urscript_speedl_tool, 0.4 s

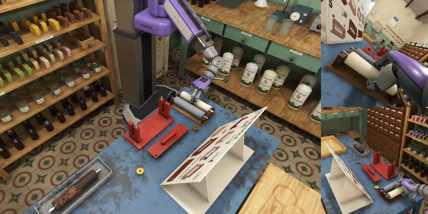R 203 807 825, -30 89 -34, -59 -45 -67, 38, tips 15 22 123, 24 74 123, 6 75 123, -9 31 78, -18 32 70. Base. Camera 852, 1 72 69, 100 -2 0

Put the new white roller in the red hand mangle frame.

speedl(in_tool([0.001, 0.007, -0.012, 0.00, 0.00, 0.00]), a=5)
rq_move(203)
set_thumb([0.008, 0.074, -0.032])
set_index([-0.005, -0.053, -0.012])
set_middle([0.000, -0.048, -0.017])
set_ring([0.000, -0.003, -0.011])
set_little([0.005, -0.003, -0.013])
set_base([0.000, 0.000, 0.000])
